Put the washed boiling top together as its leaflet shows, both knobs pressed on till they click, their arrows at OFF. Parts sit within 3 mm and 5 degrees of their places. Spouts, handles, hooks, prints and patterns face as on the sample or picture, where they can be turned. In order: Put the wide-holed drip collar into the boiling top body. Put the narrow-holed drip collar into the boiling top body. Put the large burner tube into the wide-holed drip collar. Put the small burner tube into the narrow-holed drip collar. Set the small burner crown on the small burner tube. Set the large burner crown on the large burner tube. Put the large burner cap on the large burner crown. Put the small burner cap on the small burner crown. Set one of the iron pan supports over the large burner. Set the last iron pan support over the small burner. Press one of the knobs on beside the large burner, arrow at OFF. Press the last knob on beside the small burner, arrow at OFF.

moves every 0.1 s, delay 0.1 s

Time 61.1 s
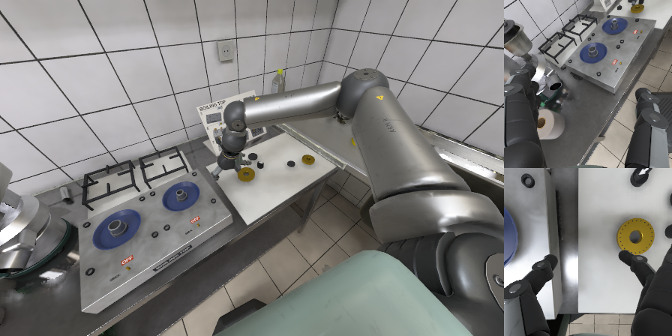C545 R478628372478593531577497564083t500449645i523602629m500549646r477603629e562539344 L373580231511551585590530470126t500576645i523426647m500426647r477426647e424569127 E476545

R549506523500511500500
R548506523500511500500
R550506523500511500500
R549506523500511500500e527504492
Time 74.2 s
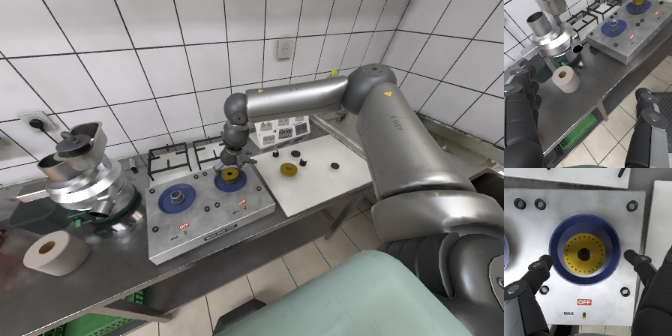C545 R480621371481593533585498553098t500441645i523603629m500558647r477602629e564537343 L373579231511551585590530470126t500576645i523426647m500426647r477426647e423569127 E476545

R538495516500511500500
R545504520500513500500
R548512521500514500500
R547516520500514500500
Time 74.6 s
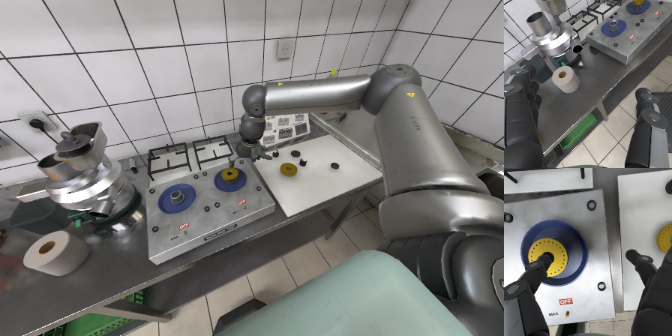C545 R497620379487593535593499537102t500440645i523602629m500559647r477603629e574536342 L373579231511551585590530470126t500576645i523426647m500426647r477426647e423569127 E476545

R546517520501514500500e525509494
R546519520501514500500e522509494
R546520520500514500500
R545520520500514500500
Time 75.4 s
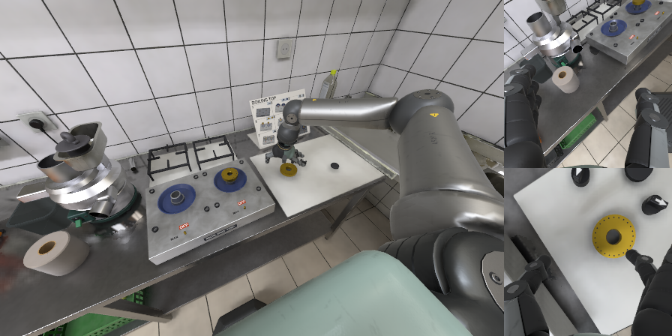C545 R537638399503593538600498495102t500439645i523602629m500559647r477603629e593546337 L373579231511551585590531470126t500576645i523426647m500426647r477426647e423569127 E476545

R528511512500509500500
R519508508501506500500
R510504504501503500500
hold
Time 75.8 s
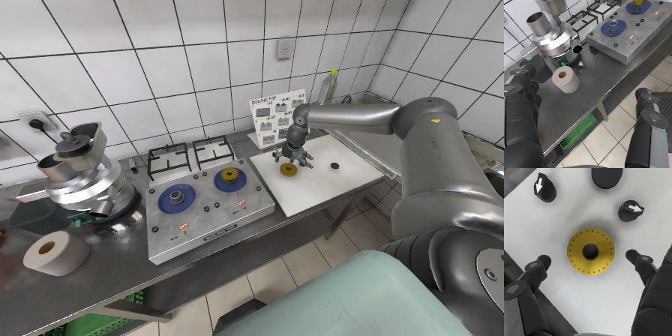C545 R548643404507593537599499484102t500439645i523602629m500559647r477603629e597550335 L373579231511551585590531470126t500576645i523426647m500426647r477426647e423569127 E476545

R501499499
Re498496501
hold
hold
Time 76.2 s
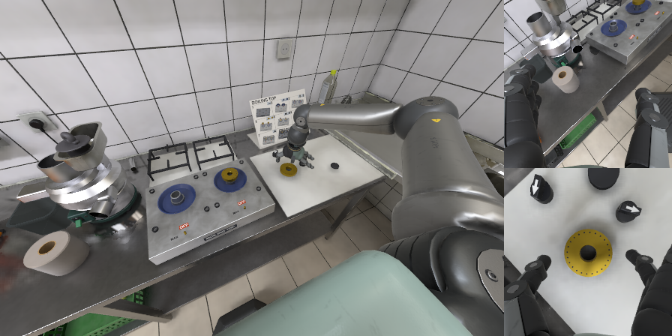C545 R548643404507592537599499484102t500439645i523602629m500559647r477603629e597549335 L373579231511551585590530470126t500576645i523426647m500426647r477426647e423569127 E476545

hold
hold
R500505499
R500511499
R501517499500500499500
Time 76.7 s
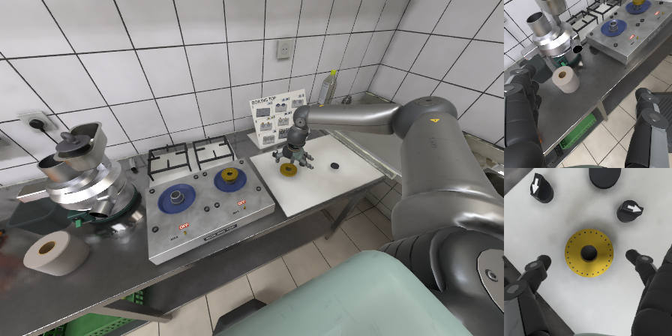C545 R548645404507593537599499484102t500439645i523602629m500559647r477603629e596550336 L373579231511551585590531470126t500576645i523426647m500426647r477426647e423569127 E476545

R501520499
R501520498
R500516499
R500512499
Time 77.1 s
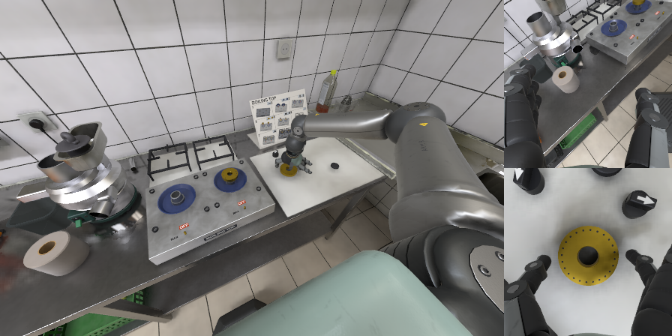C545 R548654404508592537599498484102t500439645i523602629m500559647r477603629e594554337 L373579231511551585590531470126t500576645i523426647m500426647r477426647e423569127 E476545

R500509499
hold
hold
hold
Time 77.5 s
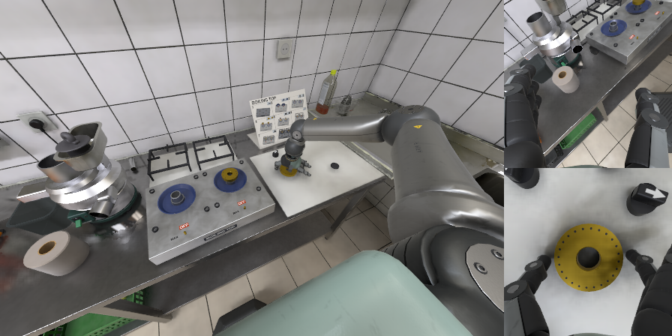C545 R548656404508592537599498484102t500439645i523602629m500559647r477603629e594555337 L373579231511551585590530470126t500576645i523426647m500426647r477426647e423569127 E476545

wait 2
Rt500504500m500499500
R501500500t500507500m500496500
Rt500506500
Rt500503500m500496500
Rm500496500
Rt500501500m500496500
Rt500502500m500496500
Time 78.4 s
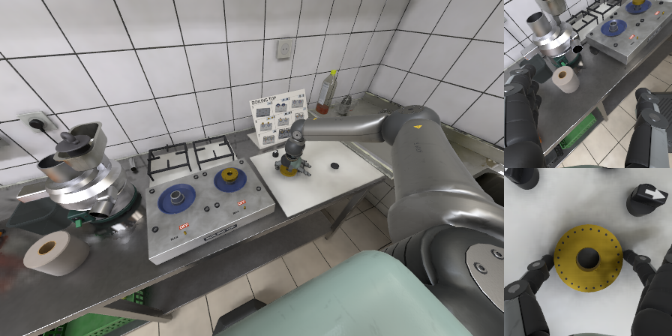C545 R548656404508592537599498484091t500445645i523602629m500554647r477603629e594555337 L373579231511551585590530470126t500576645i523426647m500426647r477426647e423569127 E476545

Rt500503500m500496500
Rt500504500m500496500
Rm500501500
Rt500501500m500501500
R501499499500501500500t500511500i500499501m500480499r500499501
Rt500526498i500496503m500458493r500496504
Rt500537494i500493506m500445484r500493506
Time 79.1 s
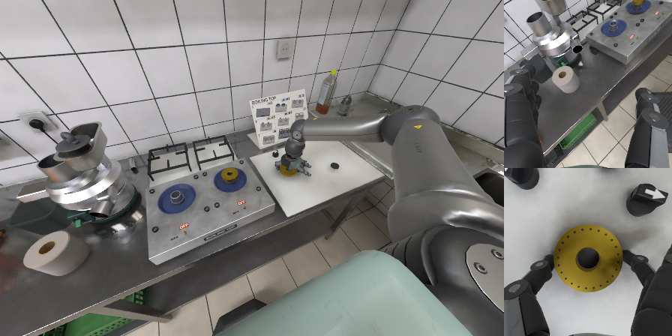C545 R548656404508592537599498483082t500449645i523602630m500549647r477602630e594555337 L373579231511551585590530470126t500576645i523426647m500426647r477426647e423569127 E476545

R500498500i500494505m500448484r500493506
R500491500t500539493i500494505m500446483r500493505
R499482499i500493505r500493505
R497469498500499500500r500495504
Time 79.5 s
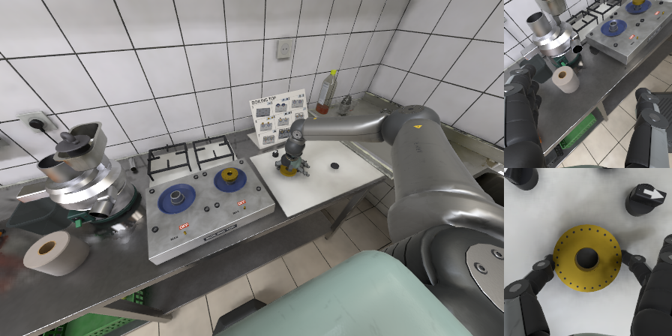C545 R548654404508593537599498483080t500449645i523594636m500547647r477593637e595554336 L373579231511551585590530470126t500576645i523426647m500426647r477426647e423569127 E476545

R493459495500498500500i500496503r500493504
R485455492500496500500i500496503r500496502
R477455488500493500500r500499500
R469461485500491500500i500499500e492481502
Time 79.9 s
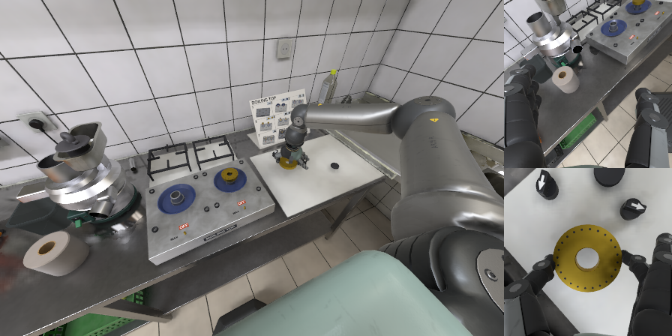C545 R544640402507592537599498486080t500450645i523589640m500547647r477585643e596548335 L373579231511551585590531470126t500576645i523426647m500426647r477426647e423569127 E476545

R462467482500489500500e487482504
R457475479500488500500e483486506
R456481478500487500500e481489507
R455485478500487500500e478491508
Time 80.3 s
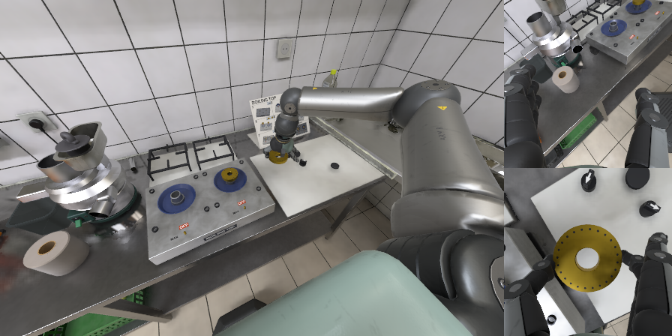C545 R526625393500592538600498505080t500450645i523584643m500547647r477583644e590540337 L373579231511551585590531470126t500576645i523426647m500426647r477426647e423569127 E476545

R453488477500486501500e476492508
R453493477500486501500e474494508
R452494476500486500500e471494508
R453497476499486500500e468497508
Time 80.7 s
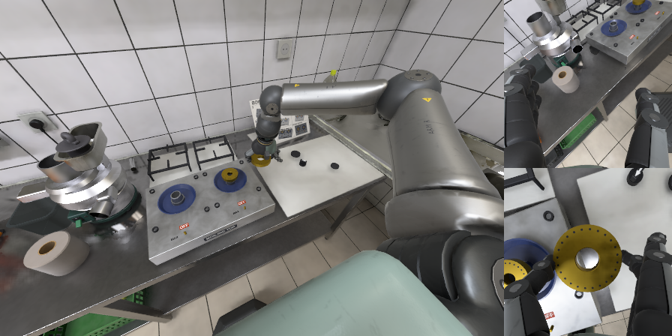C545 R505621383492592538597498526080t500450645i523584643m500547647r477583644e578537341 L373579231511551585590531470126t500576645i523426647m500426647r477426647e423569127 E476545

R453498477499486501500e468498507
R453498477500486501500e467498506
R454498477500487501500e466497504
R453498476500486501500
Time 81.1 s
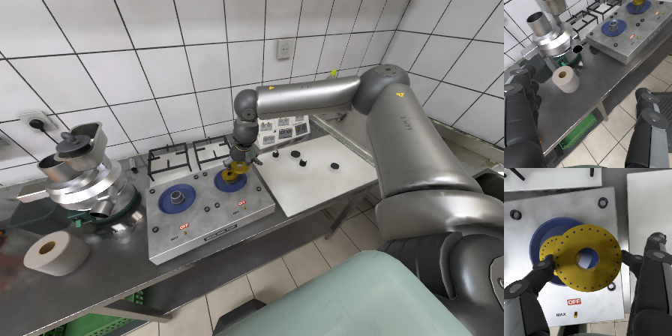C545 R487621374485593535590498543080t500450645i523584643m500547647r477583644e568537343 L373580231511551585590530470126t500576645i523426647m500426647r477426647e423569127 E476545

R453498477500486500500
R453498477500486500500
R453498477500486501500
R454498477500486501500
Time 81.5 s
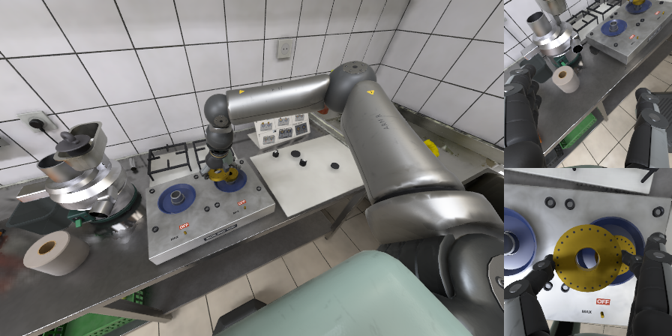C545 R463621362478593530578498563080t500450645i523584643m500547647r477583644e548536343 L373579231511551585590530470126t500576645i523426647m500426647r477426647e424569127 E476545

R454498477500486501500
R453498477500486501500
R456499478500487500500
R460502480500488500500
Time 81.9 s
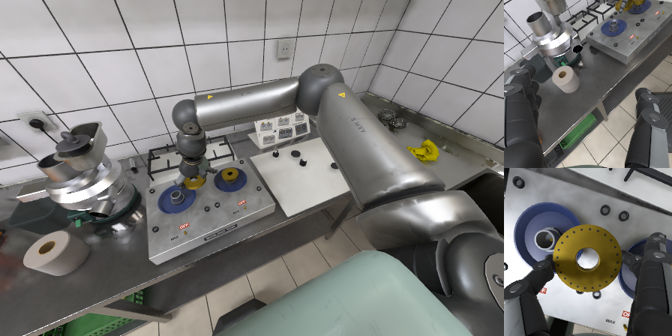C545 R442621352471593525563499578080t500450645i523584643m500547647r477583644e532537340 L373579231511551585590530470126t500576645i523426647m500426647r477426647e424569127 E476545

R467506484500490501500
R479509489500494501500
R491509494500497501500
R498505498
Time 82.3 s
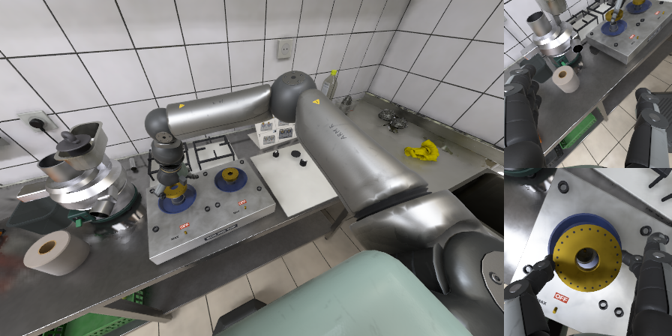C545 R429625345469593521552499585080t500450645i523584643m500547647r477583644e523540337 L373579231511551585590530470126t500576645i523426647m500426647r477426647e424569127 E476545

hold
R502498499
hold
hold
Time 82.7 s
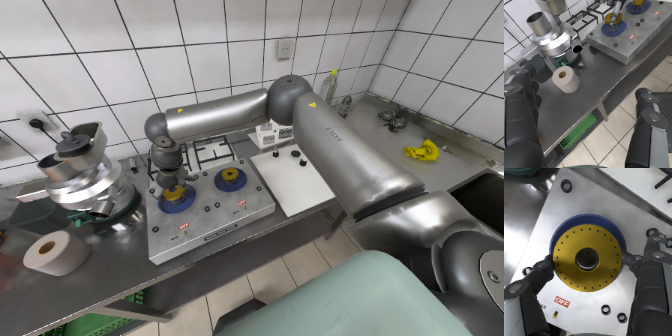C545 R428626345468592521552499585080t500450645i523584643m500547647r477583644e523540337 L373579231511551585590531470126t500576645i523426647m500426647r477426647e424569127 E476545

hold
R502502499
R503506499
R503507499
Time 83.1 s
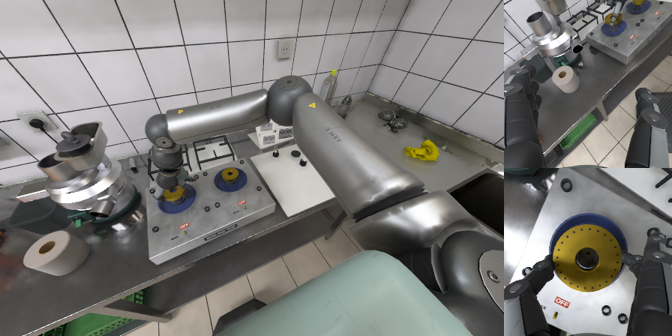C545 R429628345468592521552499585080t500450645i523584643m500547647r477583644e523541338 L373579231511551585590530470126t500576645i523426647m500426647r477426647e424569127 E476545

R502506499
R501506499e496502499
R501505499e497500499
hold
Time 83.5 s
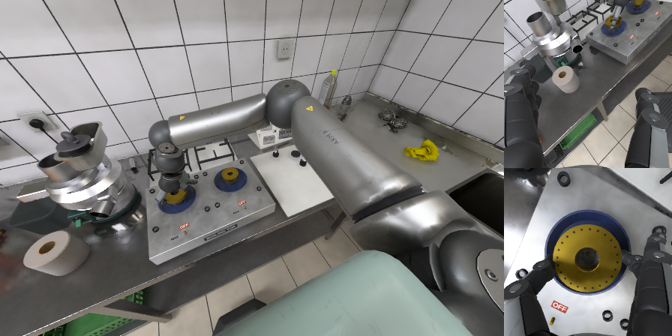C545 R429631345468592521552499585080t500450645i523584643m500547647r477583644e522542337 L373580231511551585590530470126t500576645i523426647m500426647r477426647e424569127 E476545

hold
hold
R501499499500500499500t500529496i500504497m500458490r500504497
Rt500510500i500501499m500485499r500502499
Rt500499500i500501500m500500501r500501500
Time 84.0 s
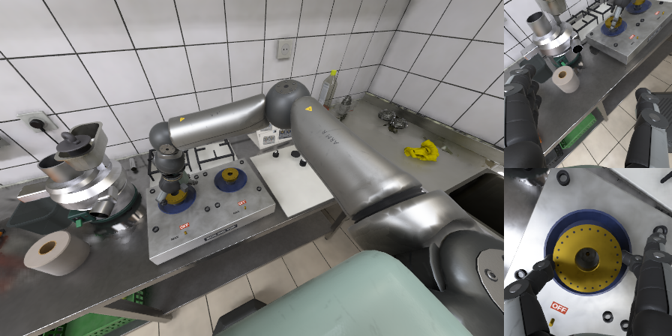C545 R429632345469593521552498585081t500449645i523583644m500548647r477583644e521542337 L373580231511551585590530470126t500576645i523426647m500426647r477426647e424569127 E476545

Rm500500501
R502498500t500499500m500499500
Rt500499500m500499500r500499500
R501499499499500500500t500496500i500504498m500501500r500503498
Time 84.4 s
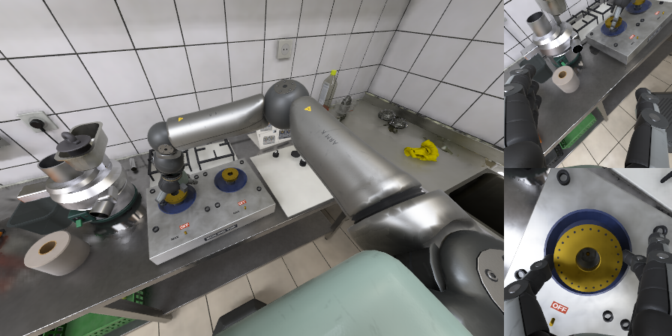C545 R429631345469593521552498585085t500448645i523583643m500551647r477584643e522542337 L373580231511551585590530470126t500576645i523426647m500426647r477426647e424569127 E476545

R501499499t500493500i500508495m500506500r500509494
Rt500491500i500509494m500510499r500513491
R502498500t500494500i500512491m500508499r500512492
R502491500t500498500m500503499r500511492
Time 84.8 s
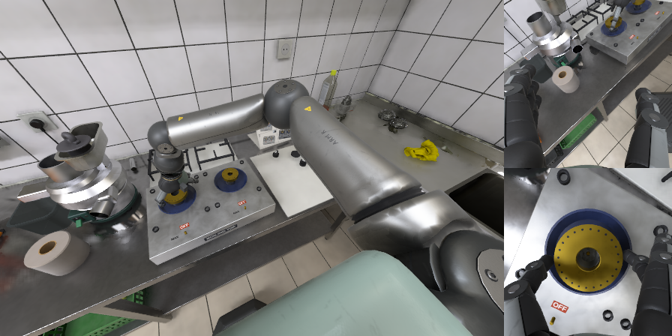C545 R429631345469593520552499585096t500442645i523590639m500556647r477591639e521542337 L373580231511551585590530470126t500576645i523426647m500426647r477426647e424569127 E476545

R502482500i500504496r500507494
R504472501i500504496m500499500r500504496
R509465504500501500500r500503497
R518465510500504500500i500505496r500503498
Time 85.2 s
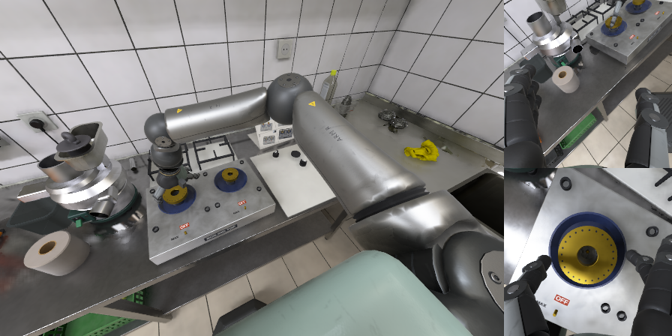C545 R429624345469593520552499585101t500440645i523596635m500559646r477599633e523538337 L373580231511551585590530470126t500576645i523426647m500426647r477426647e424569127 E476545

R527471516500506500500
R537480523500508500500r500504497
R544491527500509500500i500504496
R546498529500510500500
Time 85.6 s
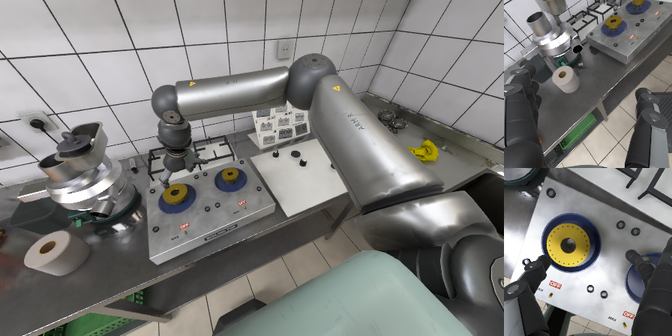C545 R440612353471593523559499581101t500440645i523600632m500559646r477601630e534531339 L373580231511551585590530470126t500576645i523426647m500426647r477426647e424569127 E476545

R547503529500510500500i500503497
R546507528501510500500
R545509527501510499500
R545511528500510499500
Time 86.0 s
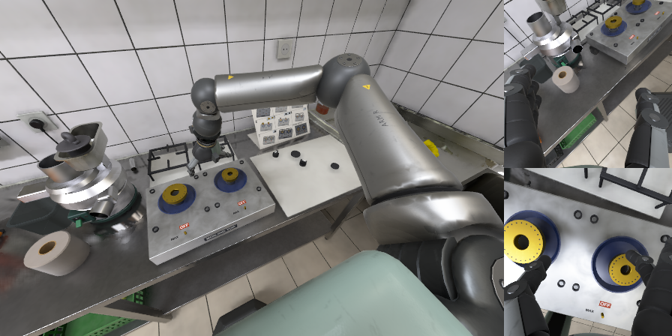C545 R462614367475593528572498570101t500440645i523600632m500559646r477601630e554533343 L373580231511551585590530470126t500576645i523426647m500426647r477426647e424569127 E476545

R546512528500510500500i500504496r500502498
R546512528500510500500
R545512528500509500500
R545512528500509500500e527506497
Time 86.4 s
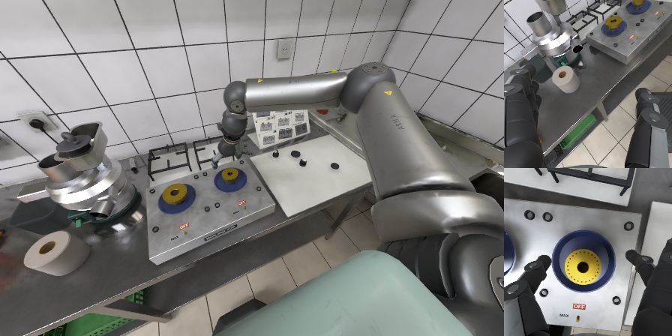C545 R481619381480593531581498558101t500440645i523600631m500559646r477601631e568538343 L373580231511551585590530470126t500576645i523426647m500426647r477426647e423569127 E476545

R546512528501510500500
R544511528501510500500
R546513528500510500500
R545512528500510500500
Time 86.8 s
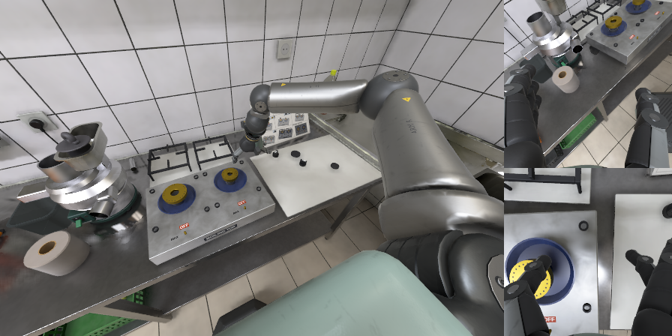C545 R498624392484593534588498547101t500440645i523600631m500559646r477601631e576540342 L373579231511551585590530470126t500576645i523426647m500426647r477426647e423569127 E476545

R545512528501510500500
R544512528501510500500
R546512528500510499500
R545511528500510499500
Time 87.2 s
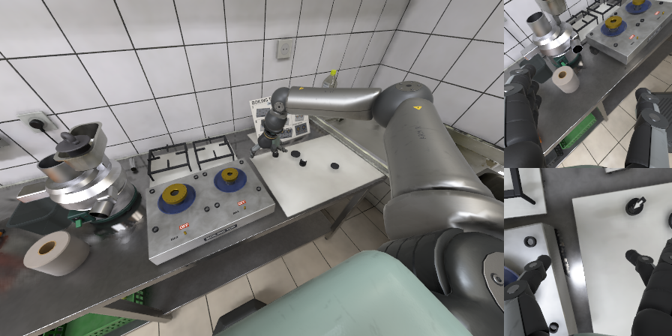C545 R518630406489593536594498533101t500440645i523600631m500559646r477601631e585544340 L373579231511551585590530470126t500576645i523426647m500426647r477426647e423569127 E476545

R544512528501510500500e508505497
R544512528501510500500
R544511528501509500500
R544511527501509500500
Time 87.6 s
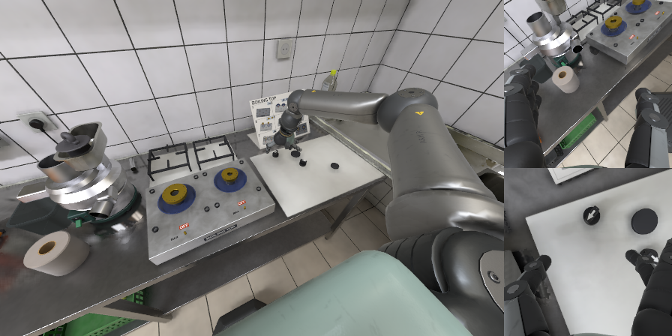C545 R539636421496593537599498517101t500440645i523600631m500559646r477601631e588548339 L373579231511551585590531470126t500576645i523426647m500426647r477426647e423569127 E476545

R544512527500510500500
R540510525501509499500
R533508521501507499500
R525506515500506500500
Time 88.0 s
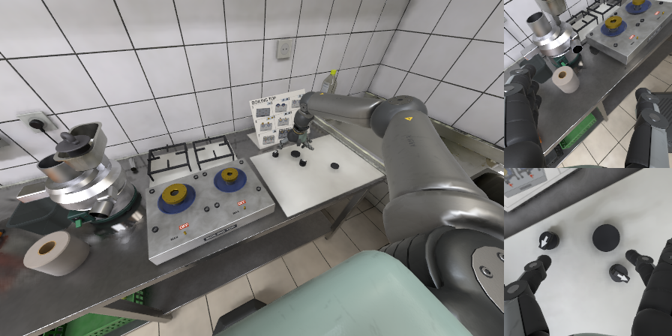C545 R557641432501593538600497503101t500440645i523600631m500559646r477601631e585552341 L373579231511551585590531470126t500576645i523426647m500426647r477426647e423569127 E476545

R516503510501504500500
R507501504
hold
R501499499
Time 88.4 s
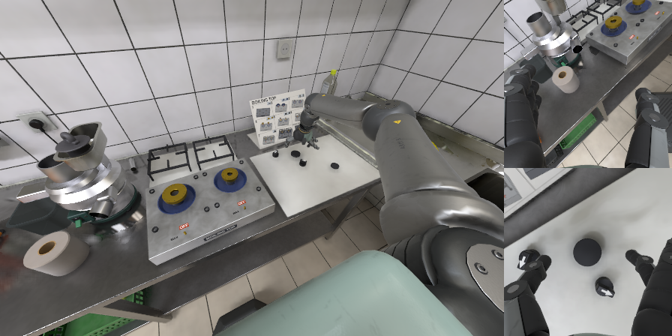C545 R563643437503592538600497499101t500440645i523600631m500559646r477601631e583554341 L373579231511551585590531470126t500576645i523426647m500426647r477426647e423569127 E476545

hold
R501500499t500502500i500503498m500498500r500502498
R500505499t500505500m500494500
R499511499500501500500t500509500m500491500
R499517499t500511500m500489500r500502498
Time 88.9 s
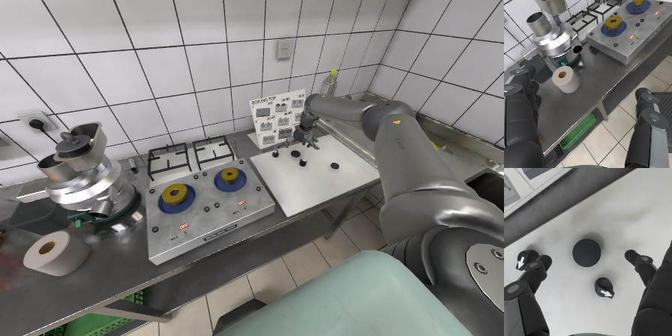C545 R563645437503592538600497498095t500442645i523602630m500555646r477601631e582555342 L373579231511551585590531470126t500576645i523426647m500426647r477426647e423569127 E476545

R499521500t500509500m500489500
R499520500t500507500m500494500
R500516499t500505500m500496500
R501512498t500497500m500495500
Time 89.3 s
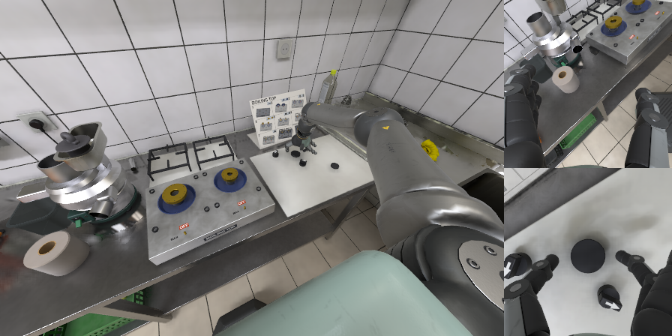C545 R563652437503592538600497498075t500451645i523603629m500544646r477600632e580559342 L373579231511551585590530470126t500576645i523426647m500426647r477426647e423569127 E476545

R501508499500500501500t500509500i500496503m500477497r500500499
R500505499t500499500i500501500m500499500r500503497
R500501499500500500500t500503500i500501499
Rt500503500m500509501r500503498
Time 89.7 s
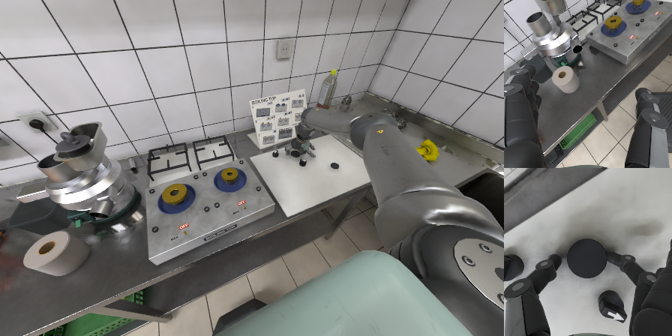C545 R563657437503593538600498498062t500455645i523601630m500535646r477598633e579562342 L373579231511551585590531470126t500576645i523426647m500426647r477426647e423569127 E476545

Rt500502500m500505501
Rr500504497
Rm500501500
Rt500503500m500496500
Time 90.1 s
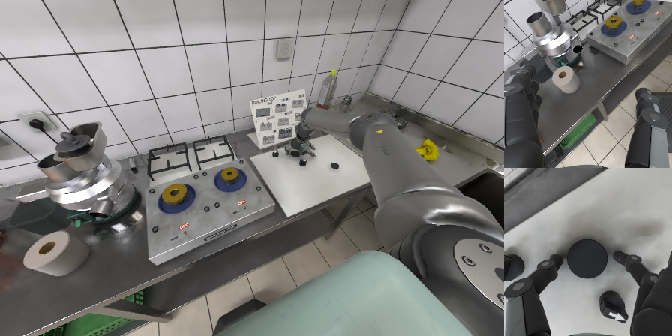C545 R563657437503593538600498498068t500456645i523602629m500542647r477602630e579562342 L373579231511551585590531470126t500576645i523426647m500426647r477426647e423569127 E476545

R500499499t500505500m500495500
Rm500495500r500501499
Rt500505500m500495500
Rt500505500m500495500
Rt500505500m500495500
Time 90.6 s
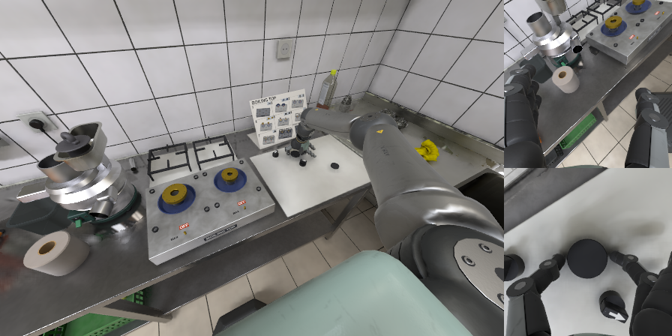C545 R563657437503593538600498498057t500461645i523602629m500536647r477601631e579562342 L373579231511551585590531470126t500576645i523426647m500426647r477426647e423569127 E476545

Rt500505500m500495500
Rt500505500m500494500
Rt500501500m500499500
Rt500513497i500498502m500481495r500500499
Rt500526492i500495504m500463485r500497502
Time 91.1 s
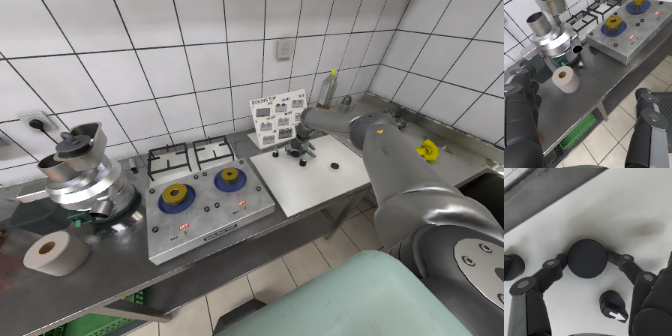C545 R563657437503593538600498498049t500464645i523602629m500531647r477600631e579562342 L373579231511551585590531470126t500576645i523426647m500426647r477426647e423569127 E476545

Rt500535487i500494505m500452475r500495504
R500494499i500494505r500495504
R500486499t500535487i500494505m500452475r500496503
R495478496500499500500i500493505r500497502
